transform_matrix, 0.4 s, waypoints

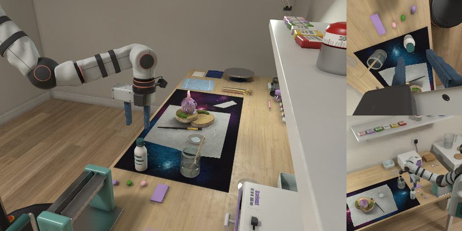R 463 -357 183, 0 0 -100, -69 72 0, 51. Camera 189 -1035 585, 43 78 -45, 88 -47 2
matrix: -0.725 -0.689 -0.004 0.463 -0.689 0.725 -0.002 -0.357 0.004 0.002 -1.000 0.183; gripper: 0.051

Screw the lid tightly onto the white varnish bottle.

done
